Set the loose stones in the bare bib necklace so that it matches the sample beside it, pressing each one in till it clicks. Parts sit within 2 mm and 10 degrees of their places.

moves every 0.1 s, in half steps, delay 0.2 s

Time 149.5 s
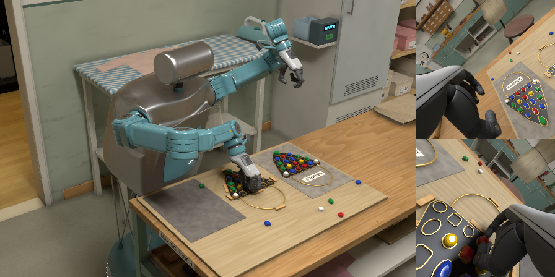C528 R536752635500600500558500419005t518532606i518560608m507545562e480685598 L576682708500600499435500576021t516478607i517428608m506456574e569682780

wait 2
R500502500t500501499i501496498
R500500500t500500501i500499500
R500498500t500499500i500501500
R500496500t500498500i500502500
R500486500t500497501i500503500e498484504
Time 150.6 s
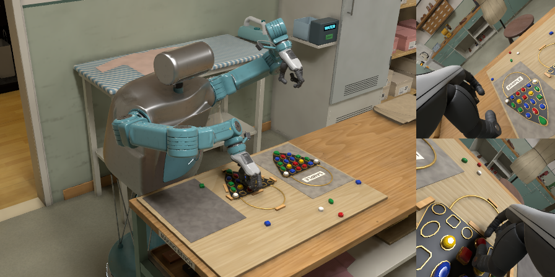C528 R536750635500600500558500419010t518529607i518563608m507545562e479683599 L576682708500600499435500576021t516478607i517428608m506456574e569682780

R503546500m500499507
R498542507m500500505
Rt502498503
Rt503496506
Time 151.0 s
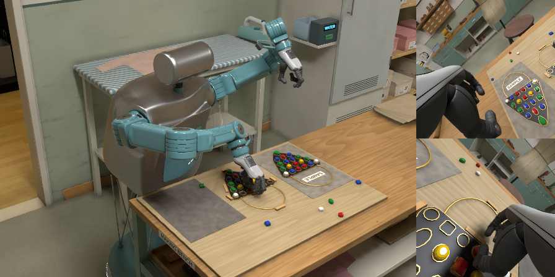C528 R538751632501600500559500419008t516531603i518565608m507543570e479685598 L575682708500600499435501576021t516478607i517428608m506456574e569682780

Rt504495507
Rt504494508
R500512494t504489509i499506500
R502482490t505483510i499507499m500500501
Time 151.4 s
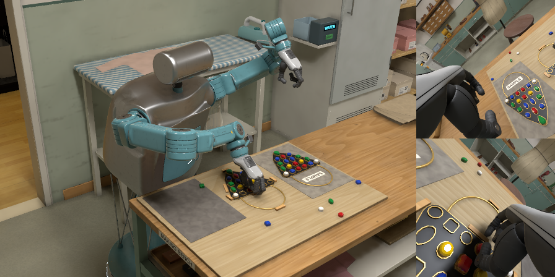C528 R538752633500600500559500419006t515533600i518565608m507543573e479686598 L575682708500600499435501576021t516478607i517428608m506456574e569682780

R502460484500502500500t504483509e486474497
R502452479499504499500t502486505e484470498
R504458460499506499500t498500498e476476489
R510472435500506500500t497506496
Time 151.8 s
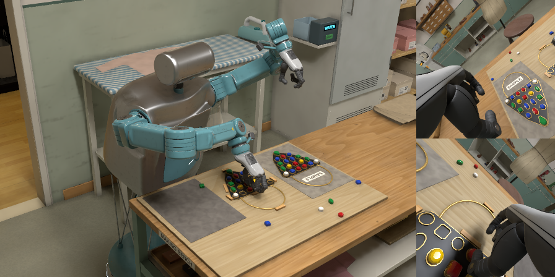C528 R539747631500600501558501418025t520517610i517571607m507543574e478684597 L576682707500600499435500576021t516478607i517428608m506456574e570682780

R513482415500508500500
R514488404499508499500
R514496398499508499500
R515504397500508500500e469508479
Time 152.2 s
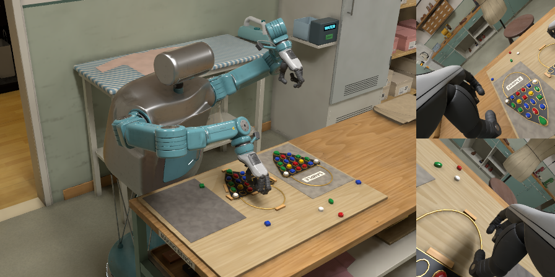C528 R541741616500600500553500416022t517521607i517572607m507543574e471681593 L576682708500600499435500576021t516478607i517428608m506456574e569682780

R514510401500508500500
R512518411500508500500
R509530431500508500500
R508536456499506499500
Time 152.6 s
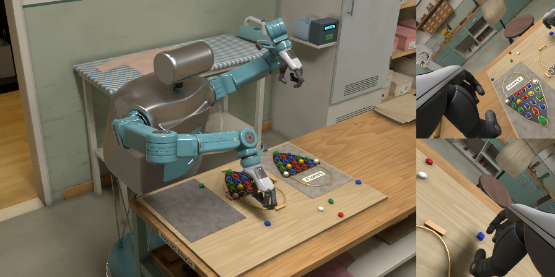C528 R544742595500600501549500413021t517521607i517572607m507543574e465683588 L576682708500600499435501576021t516478607i517428608m506456574e569682780

R503530477499504499500
R500516492
hold
hold
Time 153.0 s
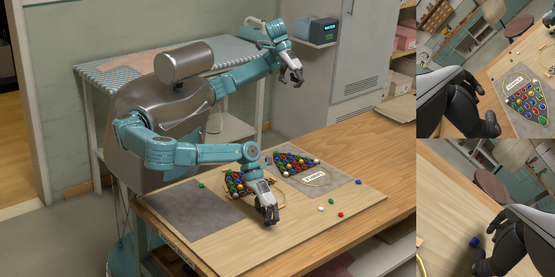C528 R545748587500600501545500411021t517521607i517572607m507543574e464688587 L576682708500600499435500576021t516478607i517428608m506456574e569682780

hold
hold
R506514503t500502500i500496501
R510526504500502500500
R507526504t500503500i500495501
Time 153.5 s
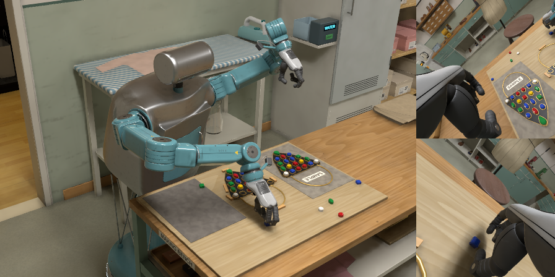C528 R545749587500600500545500411021t517521607i517572607m507543574e464688587 L576682708500600499435500576021t516478607i517428608m506456574e569682780

R504518502500502500500t501504500i501495500
R500510500i501494500
Rt501503500i501494500
Rt500503500i500495500
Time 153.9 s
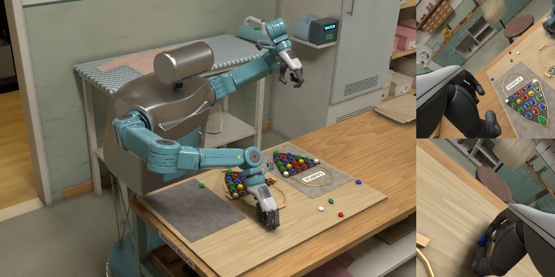C528 R546753587500600500544500410014t517525607i518565608m507543574e466691587 L576682708500600499435500576021t516478607i517428608m506456574e569682780

Rt500503500i500494500
Rt500504500i501494500
Rt500504500i501494500
Rt500501499i500499499
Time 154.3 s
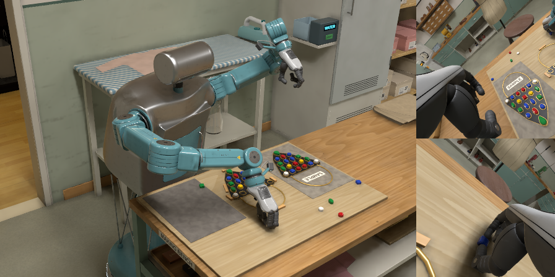C528 R546754587500600500544500410007t517529607i518559609m507543574e466691587 L576682708500600499435500576021t516478607i517428608m506456574e569682780

Rt500503498i500497497m500500498
Rt501505497i501495496m500500497
R500490500
R500472500t500505497i501492496m500500497e500480503
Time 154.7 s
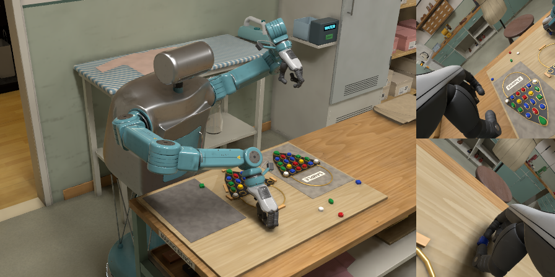C528 R546754587500600500544500410006t517530607i518558608m507543573e466691587 L576682708500600499435500576021t516478607i517428608m506456574e569682780

R497462511m500500497
R488466534500496500500m500500497
R476474559500492500500m500500497
R467484581500490500500
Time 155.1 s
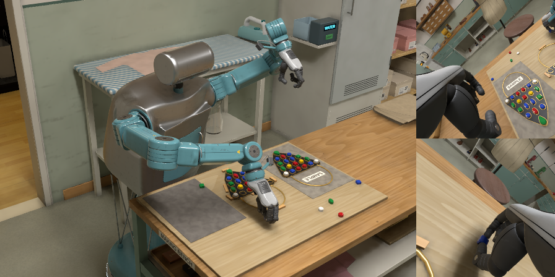C528 R546748589500600500544500410005t518531607i518559609m507543569e466688588 L576682708500600499435500576021t516478607i517428608m506456574e569682780

R464494592499490501500m500500497e504482507
R464498598500490503500e510480510
R461500598501490501500m500500497e515484513
R461504598501490501500
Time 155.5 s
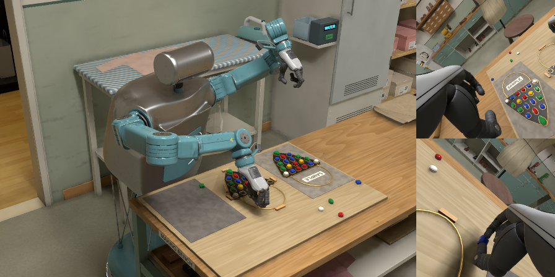C528 R539745606500600499550499414005t518531607i518559609m507544566e465684588 L576682707500600499435500576021t516478607i517428608m506456574e569682780

R465508588500490500500
R473514573501490501500m500501499
R482522550501494501500
R491528522
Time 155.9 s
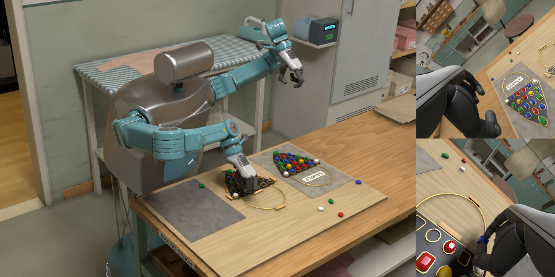C528 R531746626501600499557499418005t518531607i518559609m507543564e470682592 L576682708500600499435500576021t516478607i517428608m506456574e569682780

R498524504
R501512499
R500504500
hold
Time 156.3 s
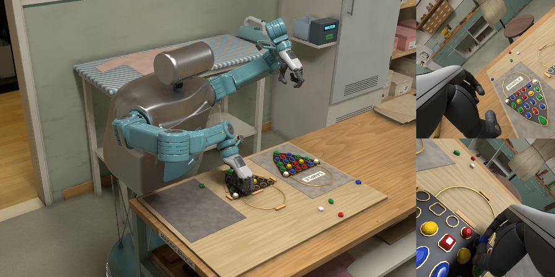C528 R529751630500600500558500419005t518531607i518559609m507544563e473685593 L576682707500600499435500576021t516478607i517428608m506456574e569682780

hold
R500502500500494500500
R500506500500488500500
R499510499
R500514500e500500500
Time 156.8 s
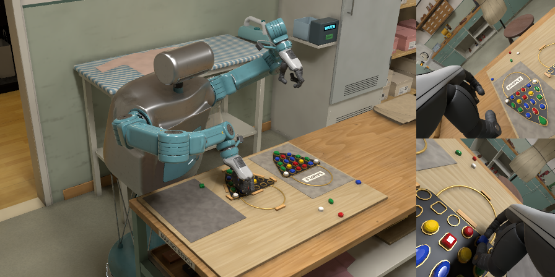C528 R529751630500600500560500420005t518531607i518559609m507544563e473685593 L576682708500600499435500576021t516478607i517428608m506456574e569682780

R500510500
hold
hold
hold
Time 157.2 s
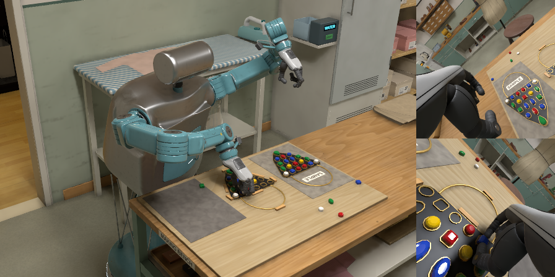C528 R529752630500600500562500422005t518531607i518559608m507544563e472685593 L576682708500600499435501576021t516478607i517428608m506456574e569682780

hold
R500504500t499503498i501494497
R500500500t499501499i500498499
R500498500t500499500i500501500
R500496500t500498500
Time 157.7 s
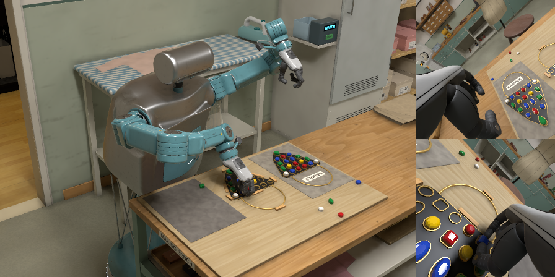C528 R529752630500600500562500422005t518531607i518559608m507544563e472685592 L576682708500600499435500576021t516478607i517428608m506456574e569682780

R500486500t500497501i500502500
R501478499t500497501i500503500
R512484486t500498500i499505500m500500502
R522500477t500500499m500499506
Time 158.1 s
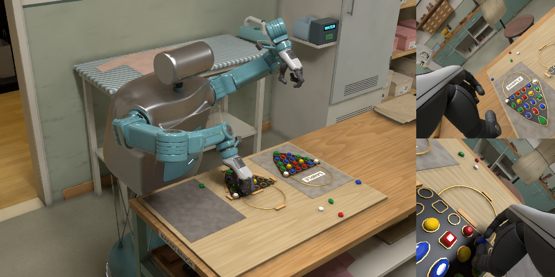C528 R529750630500600500562500422008t518529607i518561608m507544563e472684592 L576682708500600499435500576021t516478607i517428608m506456574e569682780

R517528486i500502499m500500506
R504546502t499501499m499500506
R498542504m499500505
hold
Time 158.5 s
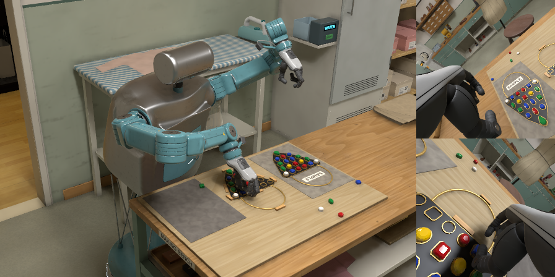C528 R532751628500600500562500422010t517530605i518565608m507544569e471685592 L575682708500600499435501576021t516478607i517428608m506456574e569682780

Rt503497505
R500532494499500501500t504497506
Rt504496507
R500514492t504487509i499506500m500500501 L507508485501502501500t500503500i500497500
R502482487t504485509i499507500e492478500 L515524466501504501500
